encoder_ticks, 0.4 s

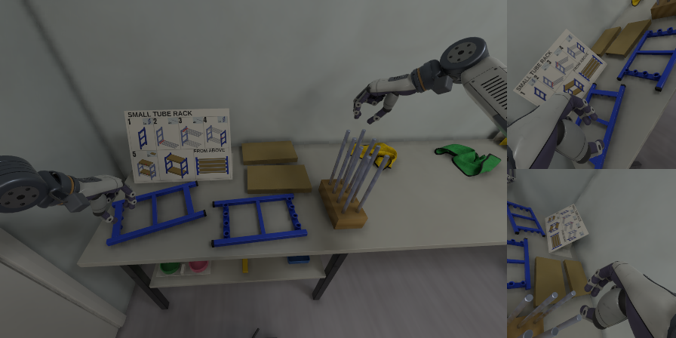R joints 89 48 -67 57 112 -73 -49, 690 -330 350, 17 15 -97, 56 80 22, 23, tips 15 28 125, 24 66 126, 6 65 125, -10 40 66, -21 39 59. L joints 62 88 -65 126 75 -53 21, 456 341 204, 0 1 -100, -94 34 0, 34, tips 15 -22 125, 24 -71 126, 6 -71 125, -10 -40 66, -21 -39 60. Torso joints 664. Base. Camera 129 2 633, 75 0 -66, 0 -100 0
3062,2597,1286,2693,3323,1223,1485,23,15,28,125,24,66,126,6,65,125,-10,40,66,-21,39,59,2759,3054,1305,3476,2898,1442,2292,34,15,-22,125,24,-71,126,6,-71,125,-10,-40,66,-21,-39,60,664,0,0,2048

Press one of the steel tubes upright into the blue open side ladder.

3064,2596,1285,2692,3320,1222,1485,22,15,28,125,24,65,126,6,65,125,-10,40,65,-21,39,59,2759,3053,1306,3476,2898,1440,2292,34,15,-22,125,24,-71,126,6,-71,125,-10,-40,67,-22,-39,60,664,19,1,2025
